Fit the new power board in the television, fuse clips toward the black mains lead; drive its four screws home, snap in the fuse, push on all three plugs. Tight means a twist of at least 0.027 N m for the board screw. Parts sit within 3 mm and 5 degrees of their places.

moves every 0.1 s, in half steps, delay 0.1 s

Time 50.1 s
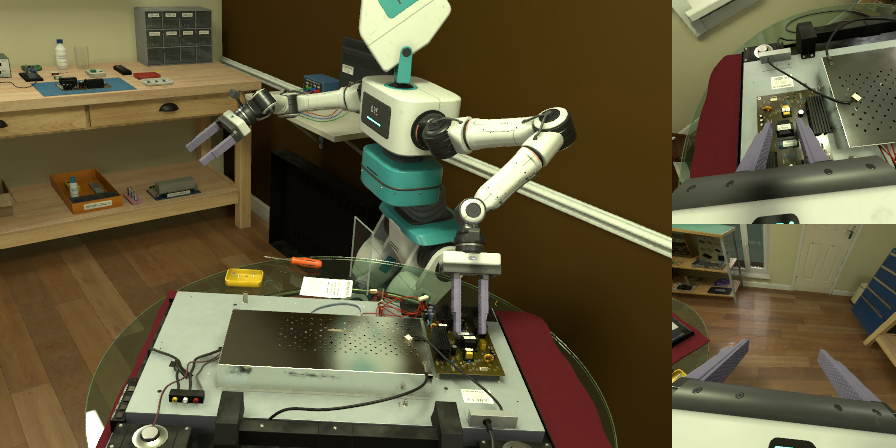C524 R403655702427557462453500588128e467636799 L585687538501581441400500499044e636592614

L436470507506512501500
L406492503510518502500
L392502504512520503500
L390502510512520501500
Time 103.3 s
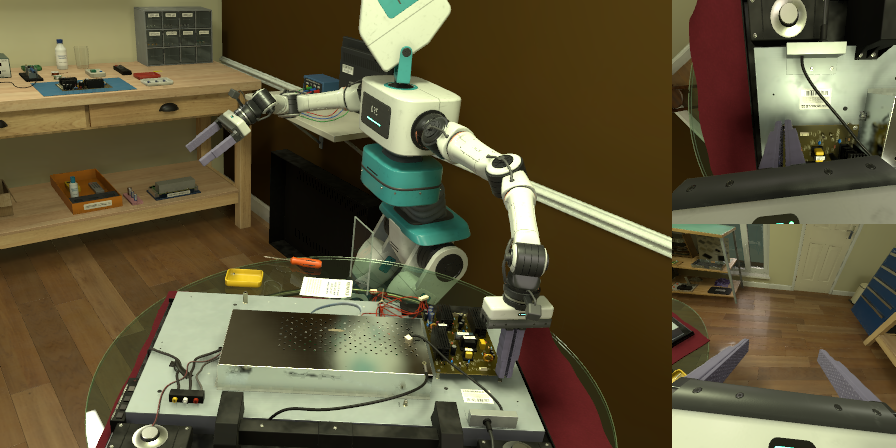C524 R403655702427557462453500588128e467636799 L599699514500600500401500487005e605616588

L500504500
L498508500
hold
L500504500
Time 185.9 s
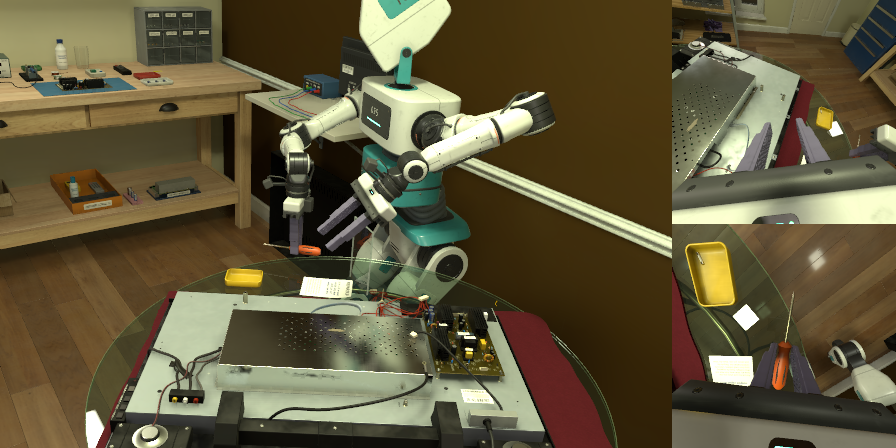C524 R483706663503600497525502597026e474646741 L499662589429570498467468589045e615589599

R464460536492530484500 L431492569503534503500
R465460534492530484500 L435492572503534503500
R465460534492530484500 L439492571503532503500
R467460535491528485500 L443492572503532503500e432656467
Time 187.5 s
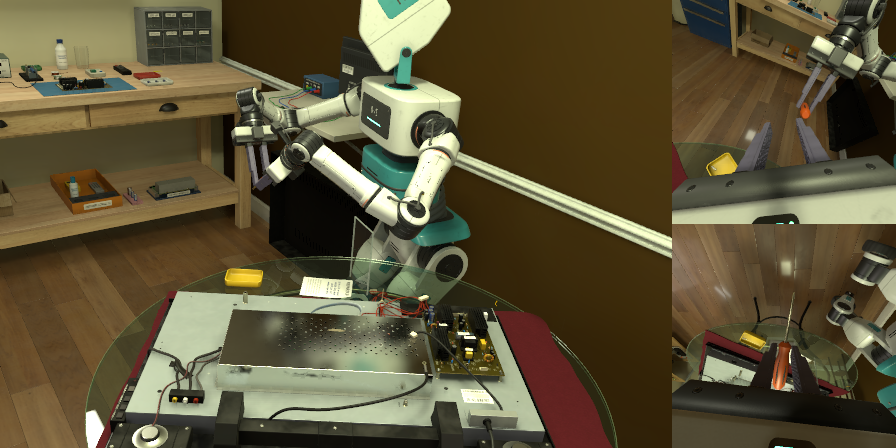C524 R454669694521583449592501539026e468648789 L460654665461560570561460569045e547650599

R492490508497506497500 L494494566503522503500
L497496547502514500500
L500498523502508500500
L500498506
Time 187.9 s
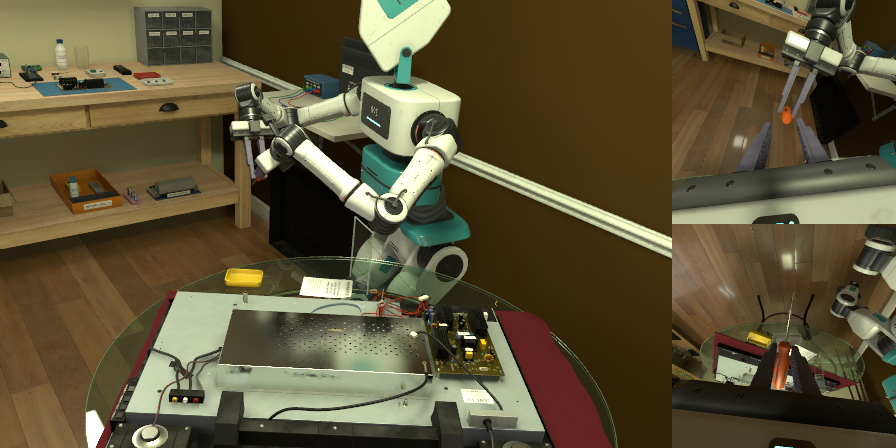C524 R453668695520582446594500535026e469648790 L459653678471558576571459558045e540650604

R500498500
hold
hold
hold
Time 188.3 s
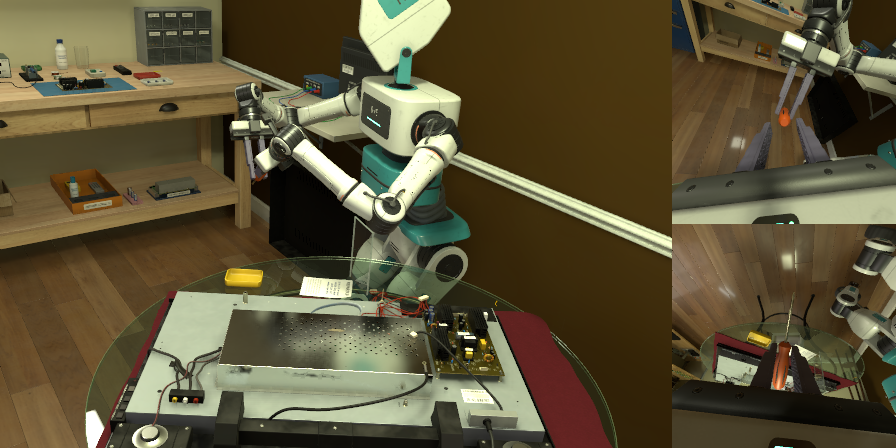C524 R453667695520582446594500535026e469648790 L459653679471558576571459557045e540650604

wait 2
L495510513
L489520526
L487526536
L486528538
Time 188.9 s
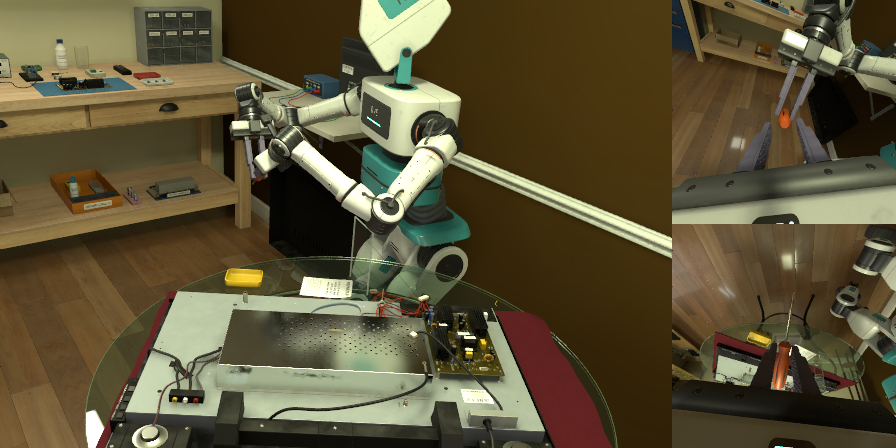C524 R453667695520582446593500535026e469648790 L457656682471558576571459557045e538652606

L484530539
L484528537
L488522532
L492516523
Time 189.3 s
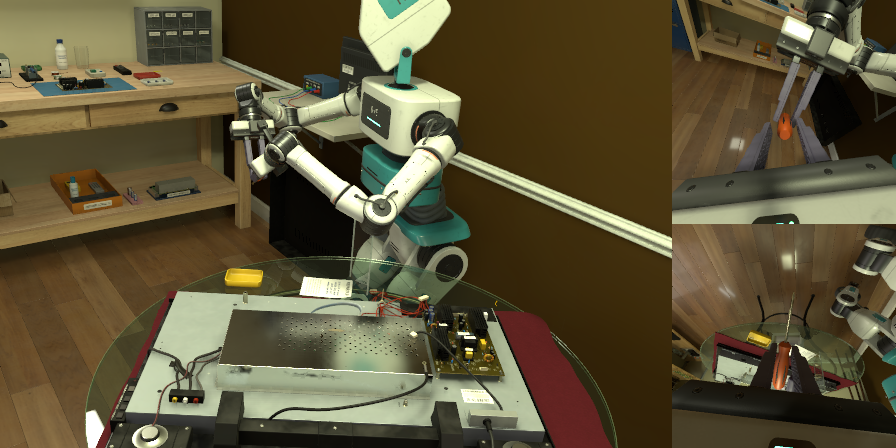C524 R453667695520582446593500535026e469648790 L454662691472558576571459557045e535655610

L495510511
hold
hold
L502498500500500500460
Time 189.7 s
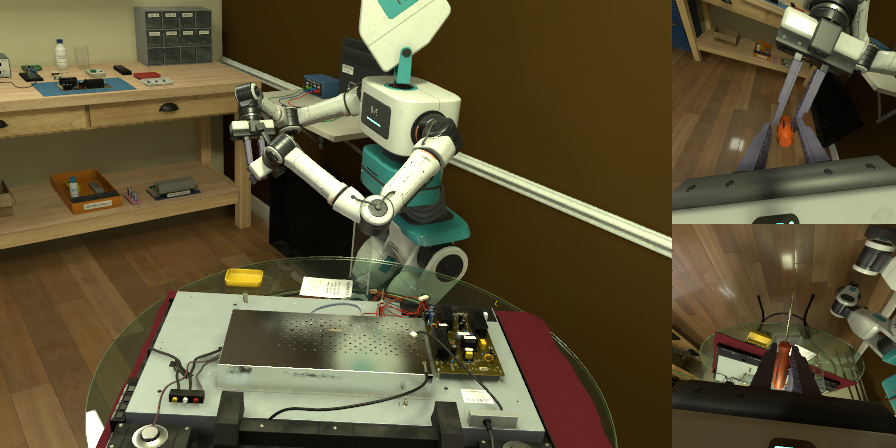C524 R453667695520582446593500535026e469648790 L453664693471558576571459557045e534655611

L500498500500500500460
L500500500500500500460
L500500500
hold
L500500500500500500476
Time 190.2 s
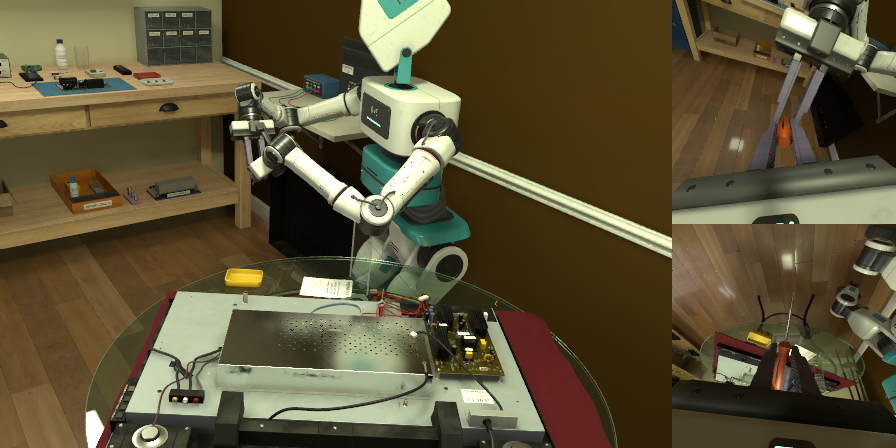C524 R453667695520582446594500535026e469648790 L453663693471558577571459557023e534655611

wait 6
R502500500500500500510
hold
R500496502500500500520
R496490507
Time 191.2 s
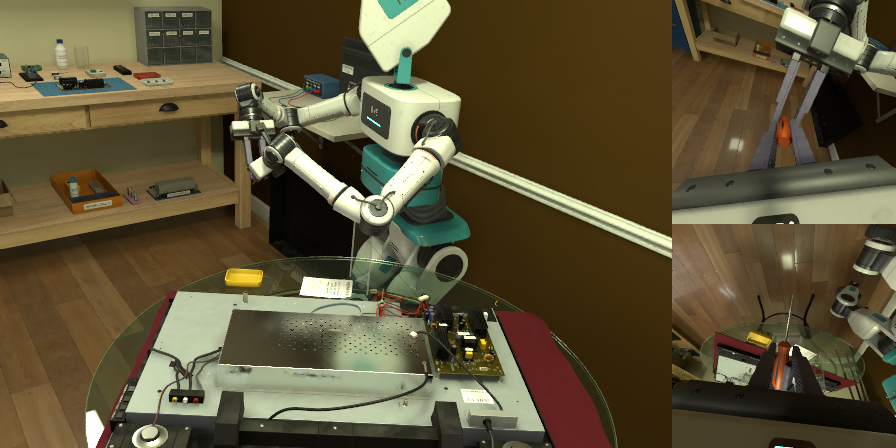C524 R453667695520582446594500535046e469648790 L453664693471558576571459557022e534655611

R494480515
R490466522
R490462524
R493470521
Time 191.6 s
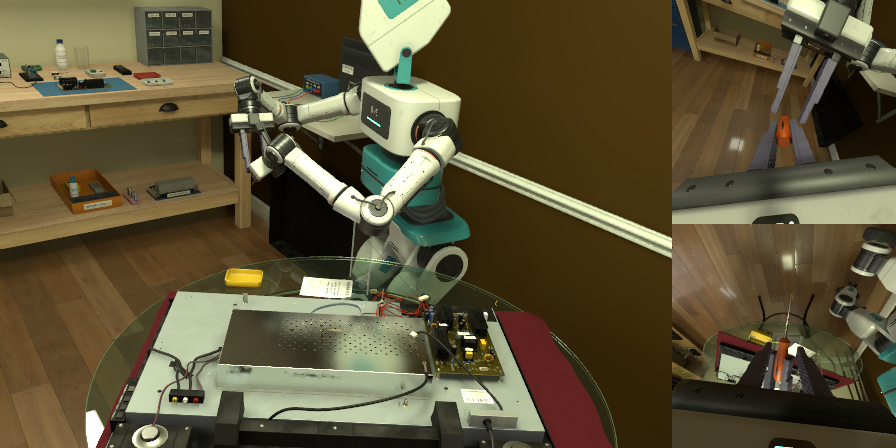C524 R451661700520582446594500535046e468645792 L453664693471558576571459557022e534655611

R495480513
hold
hold
hold
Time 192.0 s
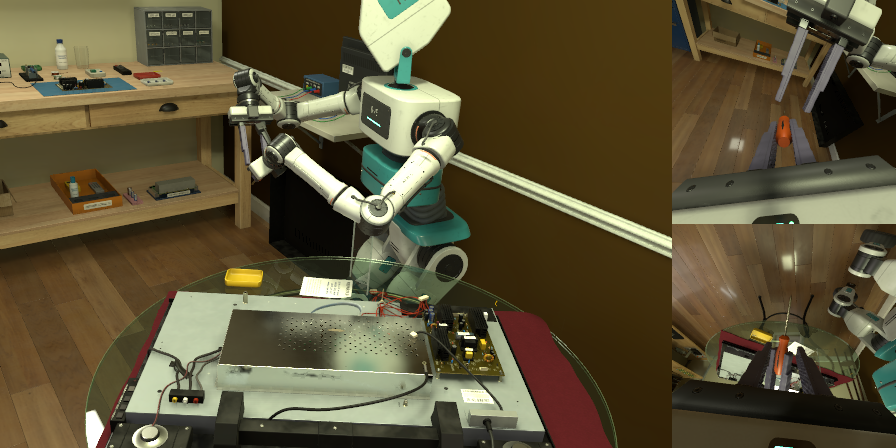C524 R450658701520582446594500535046e468643793 L453664693471558576571459557022e534655611

hold
R498488508 L500486482501492494500
R494476517 L501474461501482488500
R493468521 L501462445499476481500
R492466523 L503458439500474477500
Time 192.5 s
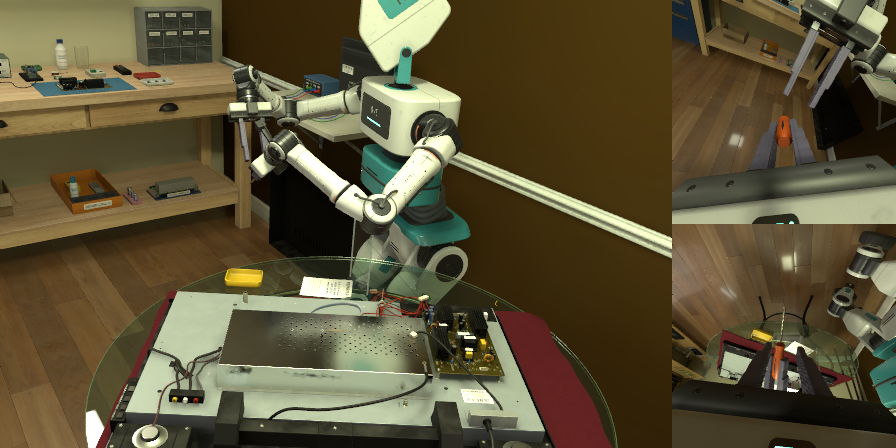C524 R449654704520582446594500535046e467641794 L453658686468560573560453565022e536651607

R492466523e496474516 L504458435500472477500
R492466523e496468517 L504462435500472477500
R493472519e498474516 L508466436501472478500
R494480515 L510470436501470478500
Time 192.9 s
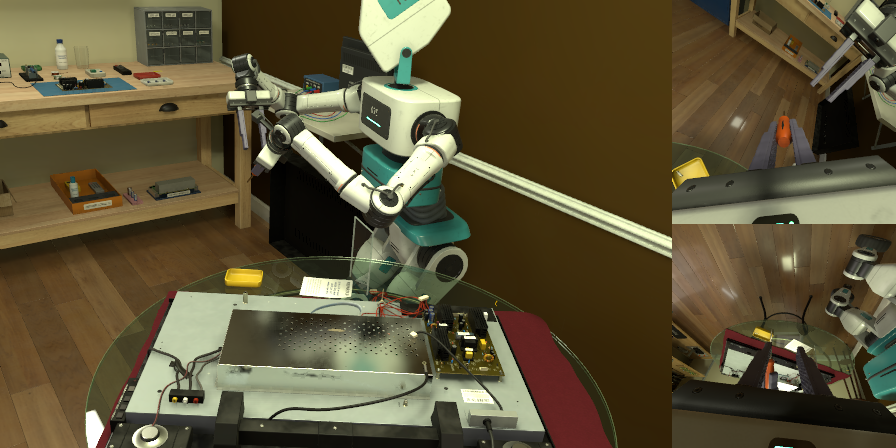C524 R448647709520582446594500535046e466635798 L454650671464566566536445575022e538644601

R498488508 L512476437501470480500
L512480437501472480500
L514482437503470480500
L516484438503470480500
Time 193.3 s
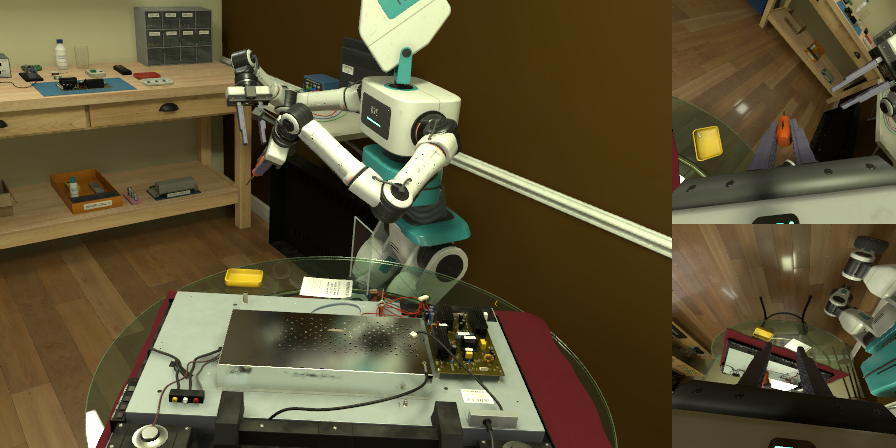C524 R447645710520582446594500535046e466634798 L457645657460571558508440580022e543638596

R500500500 L519488441503470480500
L521488441503470480500
L523490442503470480500
L523492442502468482500
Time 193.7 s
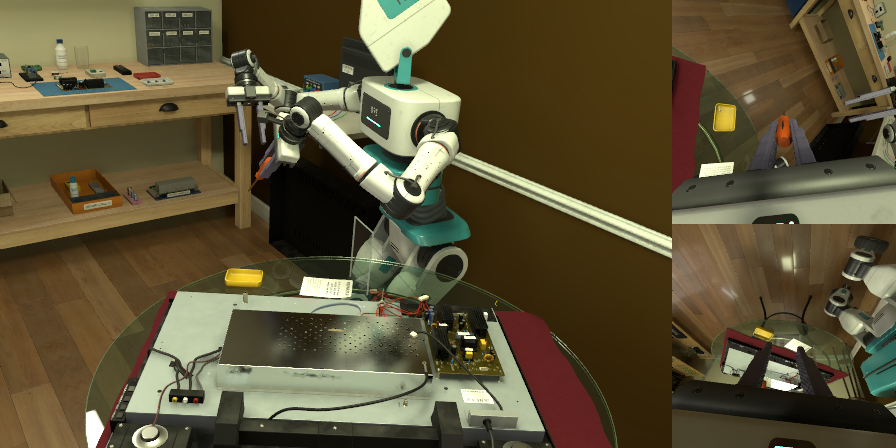C524 R447645710520582446594500535046e466634798 L462642644459576550480439577022e549634592

L525494442502468482500
L527496443502470482500
L529498443504470483500
L530498446504468483500
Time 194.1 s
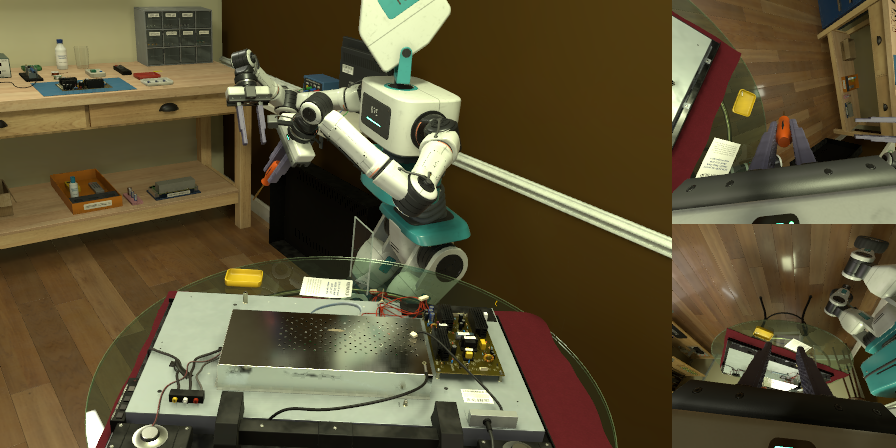C524 R447645710520582446594500535046e466634798 L467642631458581542455441567022e556630589

L532500448504468483500
L533502449504468484500
L533502449504468484500
L535500449504468484500
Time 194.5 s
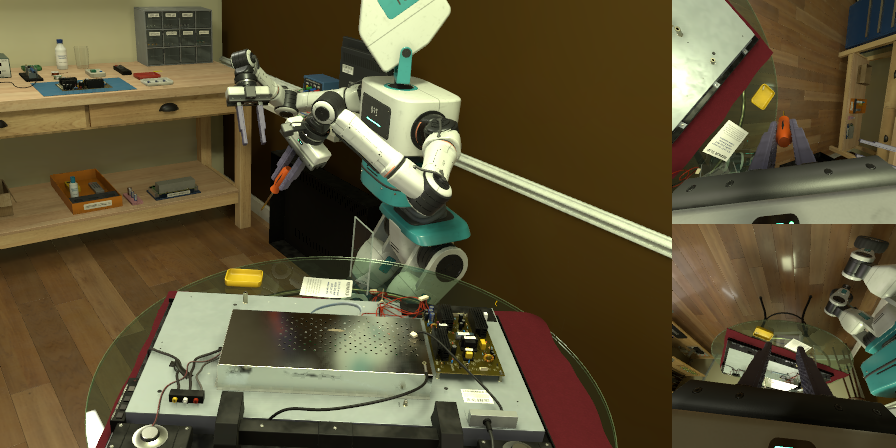C524 R447645710520582446594500535046e466634798 L475642620459584534433446551022e563628586

L537500450504468484500
L539500452504468484500
L540500454504466484500
L540500456504466484500
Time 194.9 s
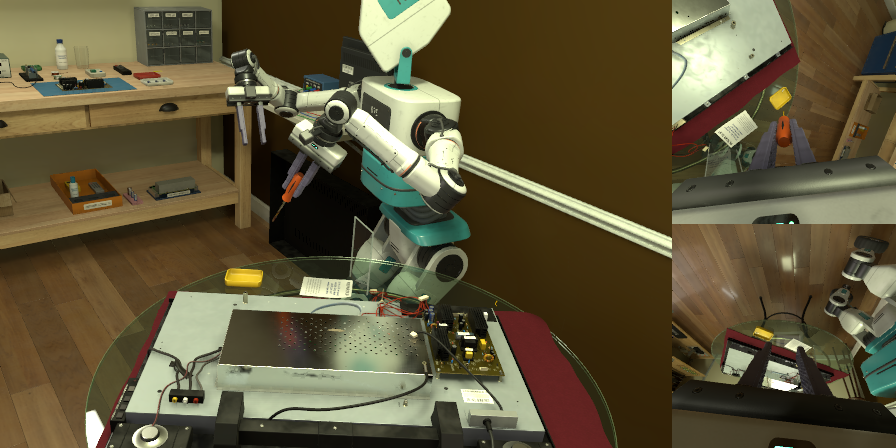C524 R447645710520582446594500535046e466634798 L483642609461588527416454530022e571625585

L542502457503468486500
L544502457503468486500
L545502460503466486500
L545500460503466486500
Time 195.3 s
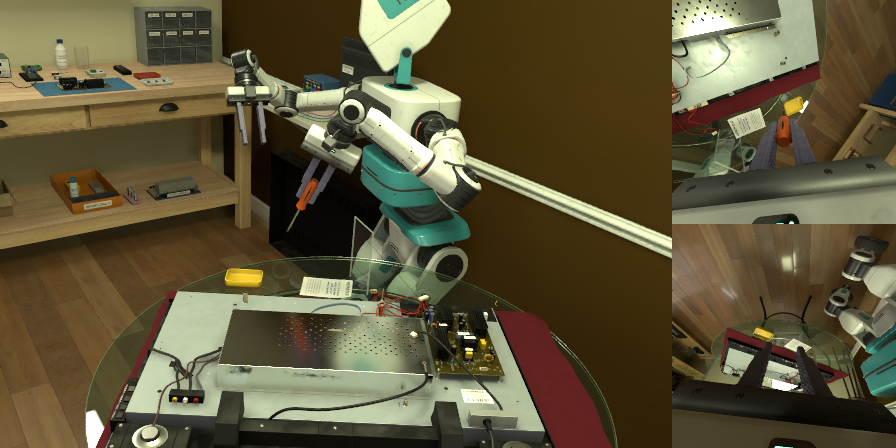C524 R447645710520582446594500535046e466634798 L493642599464591520407463505022e579623584

L547500462505466487500
L548500465505466487500
L550502465503466488500
L550502465503466488500
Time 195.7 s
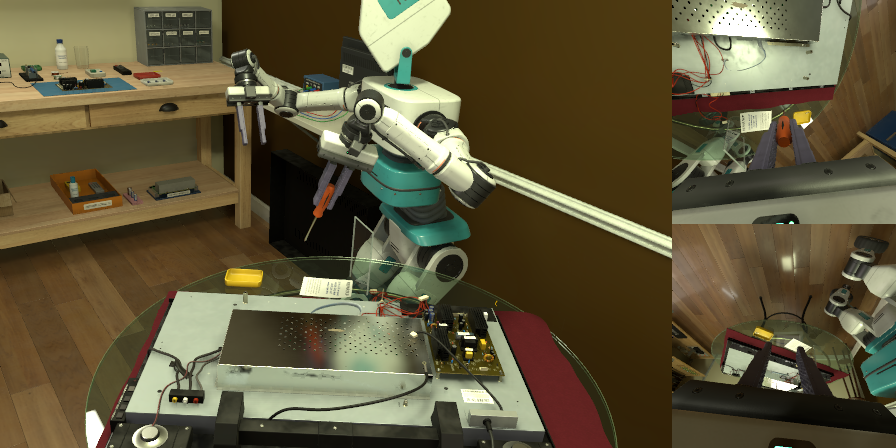C524 R447645710520582446594500535046e466634798 L503642591468594514406472479022e587620584

L551502468503466488500
L551504469503466488500
L550506471503466488500
L552506474505466489500
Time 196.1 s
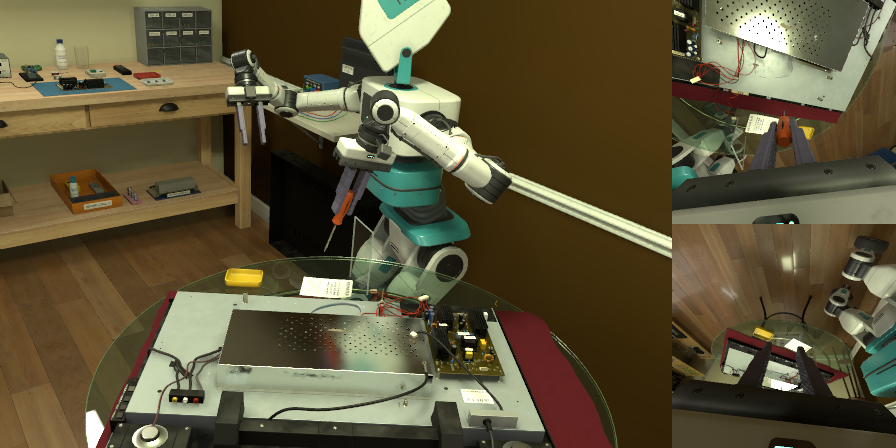C524 R447645710520582446594500535046e466634798 L514643584473596509413480454022e596618585

L553506476505466489500
L555506477503466488500
L555508477503466488500
L555510479502466490500
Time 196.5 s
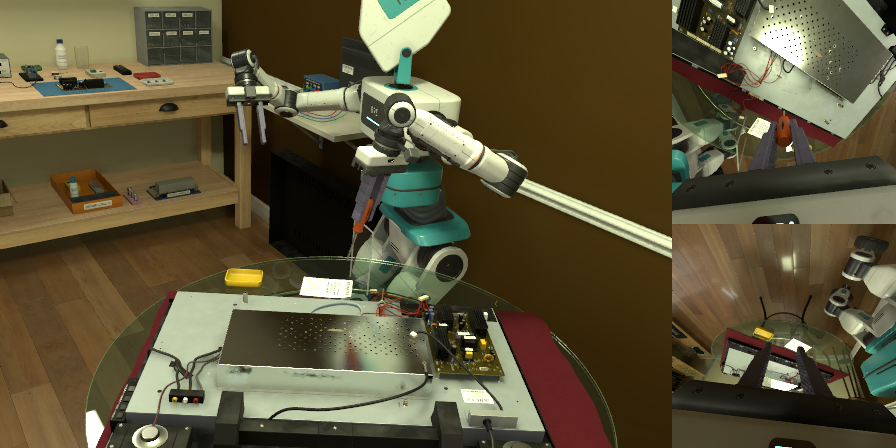C524 R447645710520582446594500535046e466634798 L526645579480598505427488433022e605614588

L556510481502466490500
L556510483502464490500
L555510485502464490500
L555512487500466490500
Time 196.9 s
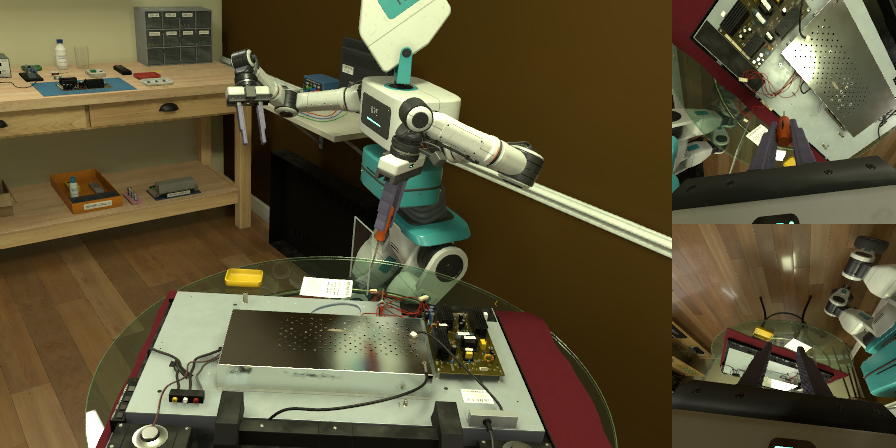C524 R447645710520582446594500535046e466634798 L539647575486599502448494415022e615610592

L556514489500466490500
L558516490502466490500
L558518492502464490500
L557520494500464490500
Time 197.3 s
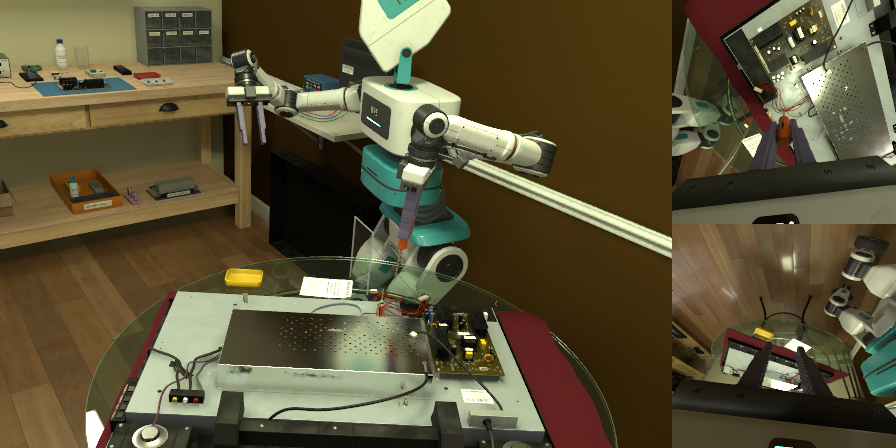C524 R447645710520582446594500535046e466634798 L551651572493600500472498404022e623605598

L557520494500466492500
L555522495502466492500
L546536497502472492500
L534548496500480494500e518496517
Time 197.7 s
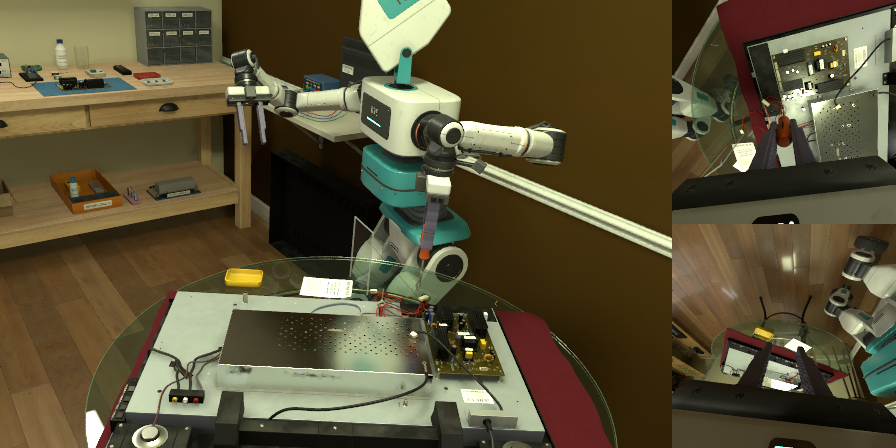C524 R447645710520582446594500535046e466634798 L563657571499600500497500400022e630601605

L519546499499488496500
L506536500
L500520500500500500500
hold
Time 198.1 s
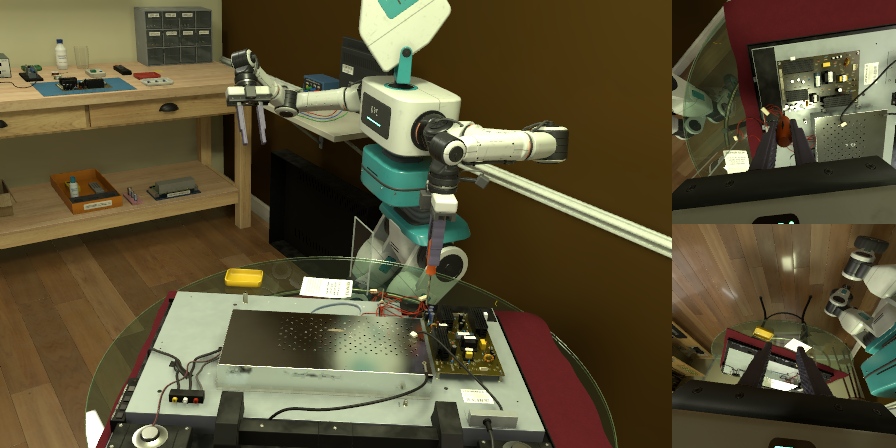C524 R447645710520582446594500535046e466634798 L566665571501600500502500400022e632601606

hold
hold
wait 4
L499508498
L499514496
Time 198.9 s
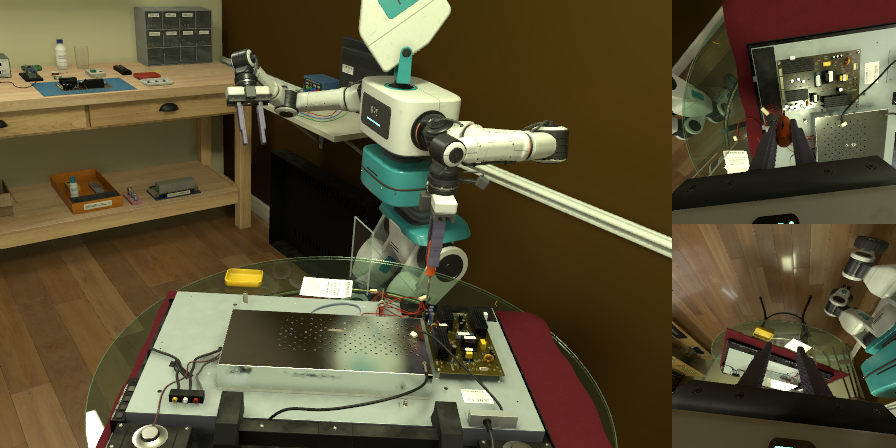C524 R447645710520582446594500535046e466634798 L565665571500600500502500400022e632601606

L499514498
L500510500
L500508500
L500506500
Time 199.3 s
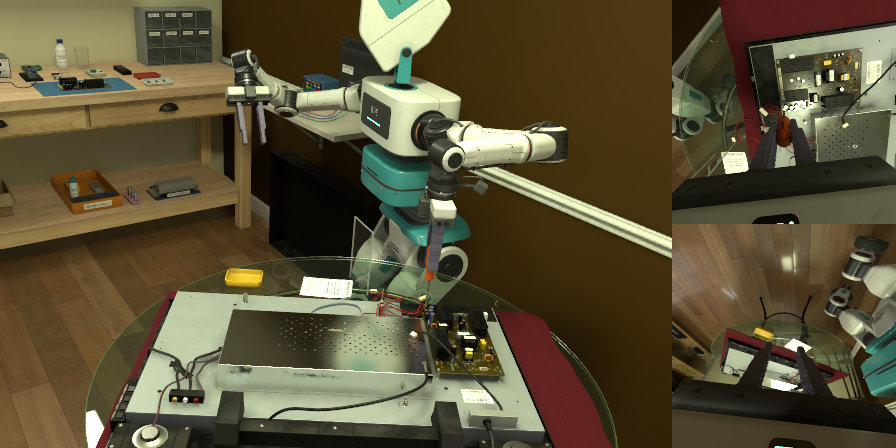C524 R447645710520582446594500535046e466634798 L565668570500600500502500400022e631601606

L500510500
L500512500500508500500
L500510500500546500500
L500510500500588500500e500512498
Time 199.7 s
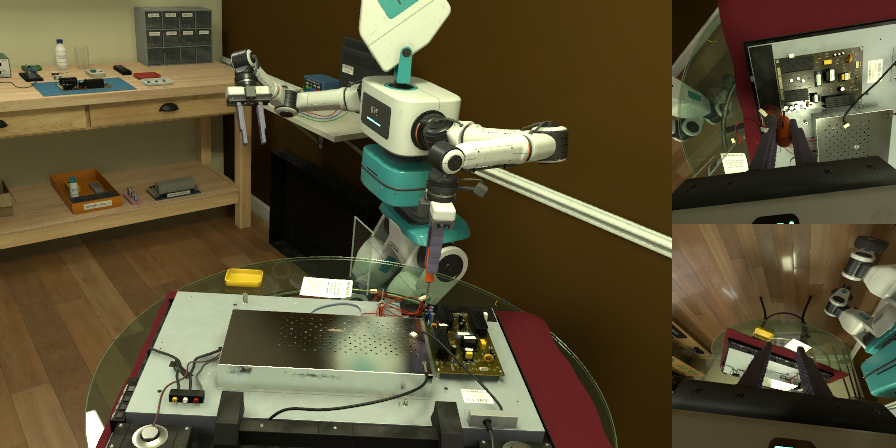C524 R447645711520582446594500535046e466634798 L565669570500600500495500400022e631601606

L500510500502606500500e502514499
L500510500502610500500e502512499
L502510500500610500500e504510501
L502510500500610500500e504510501
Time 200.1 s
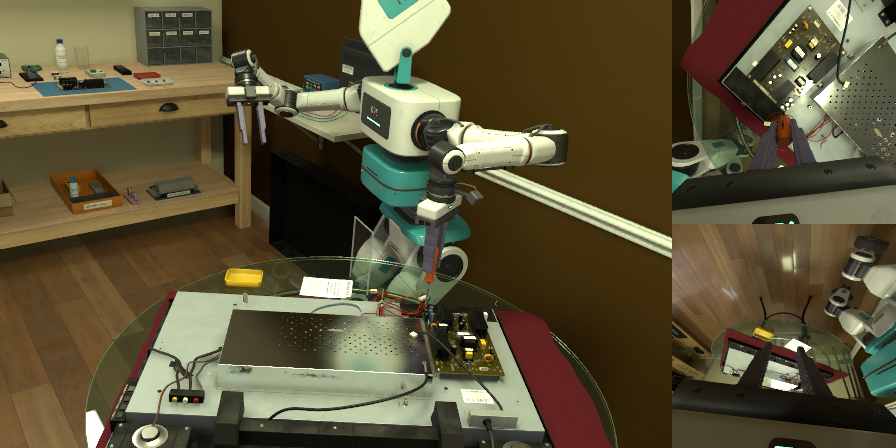C524 R447645710520582446594500535046e466634798 L565669570500600500425500434022e632603605

L502510500500610500500e502510500
L500510500500610500500e499510498
L500510498500610500500
L500510498500610500500
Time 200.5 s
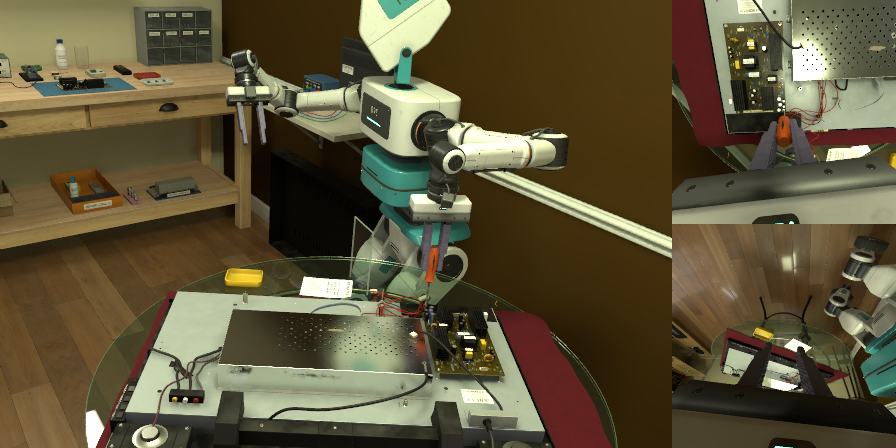C524 R447645711520582446594500535046e466634798 L565669571500600500401500510022e632605605

L500510498500610500500
L500510498500610500500e499510498
L500510498500610500500e500514498
L500510498500610500500e499510498
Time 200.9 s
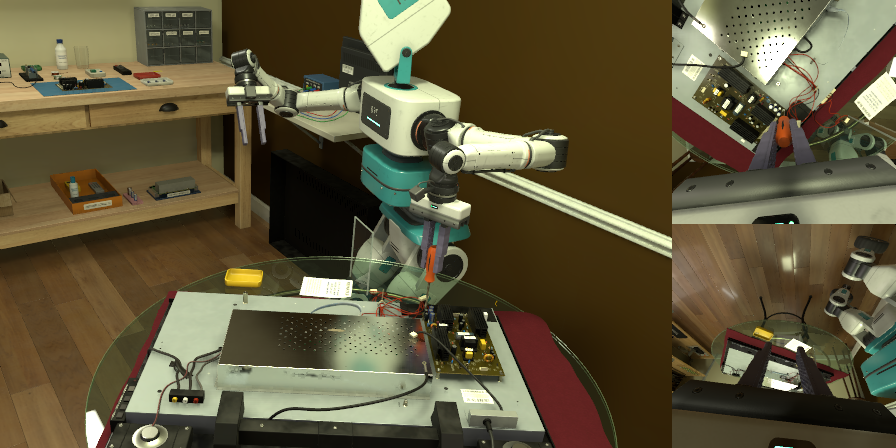C524 R447645711520582446594500535046e466634798 L566669570500600500441500580022e632607605

L500510498500610500500e502506500
L500510498500610500500e502506500
L500510498500610500500e502508500
L499510498500610500500
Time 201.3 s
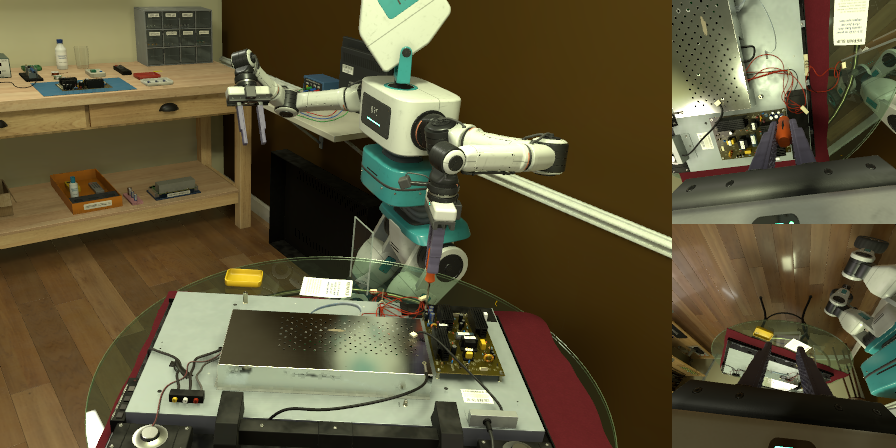C524 R447645710520582446594500535046e466634798 L566669570500600500520500598022e632608605

L499510498500610500500
L498510500500610500500
L498510500500610500500e504510501
L498510500500610500500
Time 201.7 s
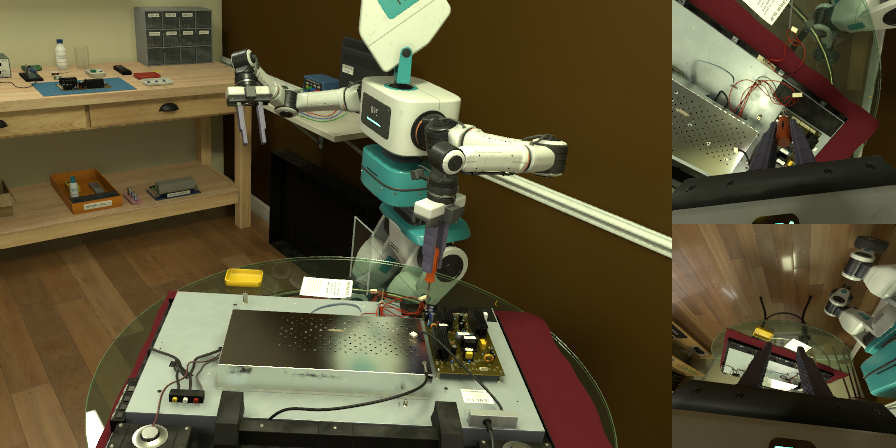C524 R447645711520582446594500535046e466634798 L565669570500600499586500552022e632609604

L499510498502610500500
L500510498502610500500
L500510500500610500500e500506500
L500510500500602500500e502510500
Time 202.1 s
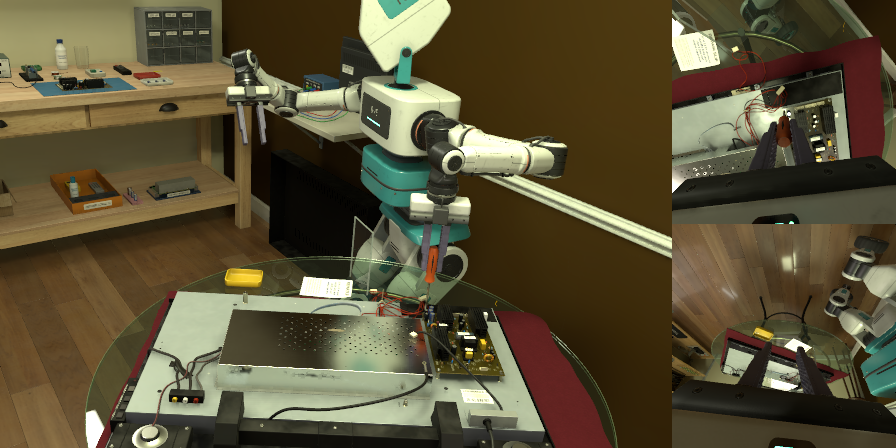C524 R447645710520582446594500535046e466634798 L565669570500600500596500472022e632610604

L500510500502564500500
L500510500502524500500
hold
hold
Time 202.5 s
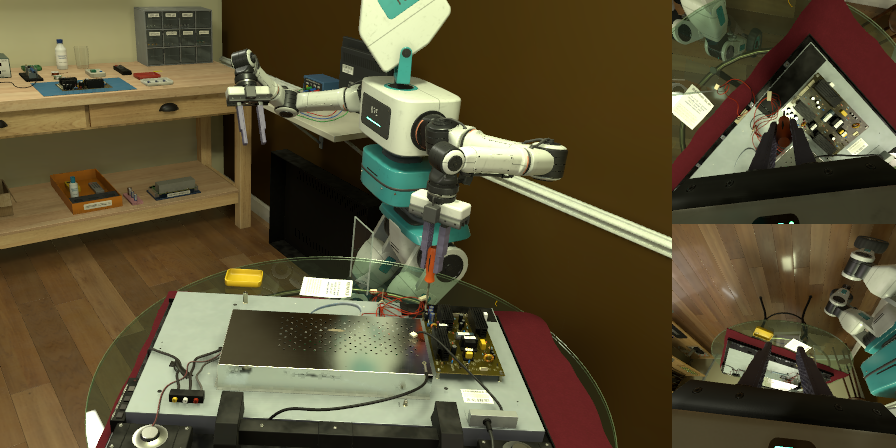C524 R447645710520582446594500535046e466634798 L565669570500600500578500437022e632611604

hold
L500502500
L500496500500492500500
L500496500500454500500
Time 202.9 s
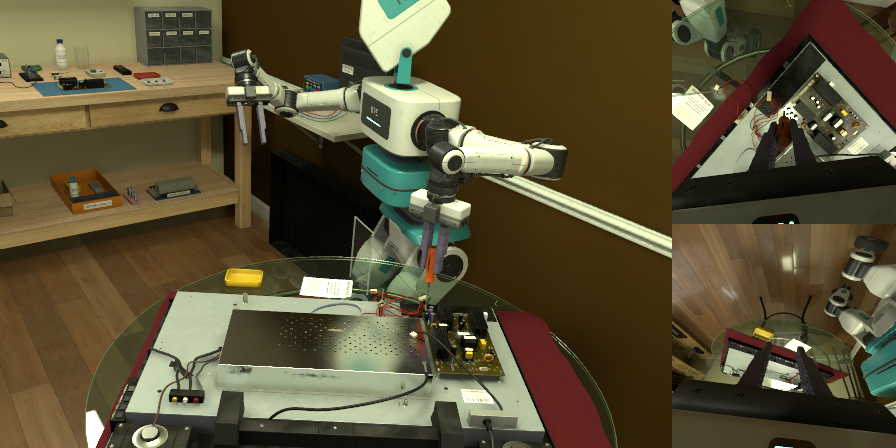C524 R447645710520582446594500535046e466634798 L565669570500600500578500438022e632611604

L500496500500414500500
L500498500500396500500e500498500
L500500500500392502500
L500500500500392502500
